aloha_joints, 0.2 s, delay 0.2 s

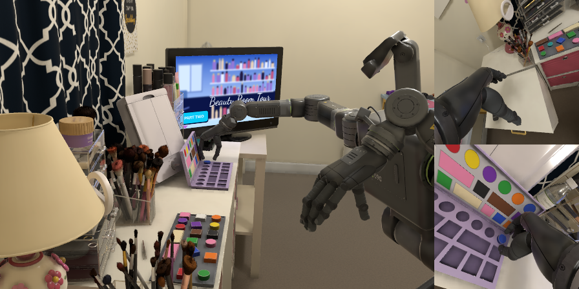R joints 92 96 -84 82 88 -47 7, 455 -669 38, 3 -1 -100, 94 -33 3, 18, tips 15 24 124, 15 70 126, 6 43 73, -10 40 65, -22 40 58. L joints 115 74 -65 124 85 -94 48, 444 306 228, 0 0 -100, -100 0 0, 96, tips 15 12 123, 21 -106 124, 4 -106 125, -13 -107 122, -28 -104 102. Torso joints 144. Camera 837 956 568, -24 -93 -28, -97 24 3
[2.002, 1.294, -1.140, 2.163, 1.476, -1.639, 0.840, 1.00, 0.015, 0.012, 0.123, 0.021, -0.106, 0.124, 0.004, -0.106, 0.125, -0.013, -0.107, 0.122, -0.028, -0.104, 0.102, 1.609, 1.683, -1.464, 1.429, 1.532, -0.818, 0.115, 0.19, 0.015, 0.024, 0.124, 0.015, 0.070, 0.126, 0.006, 0.043, 0.073, -0.010, 0.040, 0.065, -0.022, 0.040, 0.058, 0.144]

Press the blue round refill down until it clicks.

[2.002, 1.293, -1.141, 2.162, 1.476, -1.639, 0.841, 1.00, 0.015, 0.012, 0.123, 0.021, -0.106, 0.124, 0.004, -0.106, 0.125, -0.013, -0.107, 0.122, -0.028, -0.104, 0.102, 1.582, 1.716, -1.481, 1.473, 1.535, -0.809, 0.130, 0.19, 0.015, 0.024, 0.124, 0.015, 0.070, 0.126, 0.006, 0.043, 0.074, -0.010, 0.040, 0.065, -0.022, 0.040, 0.059, 0.144]
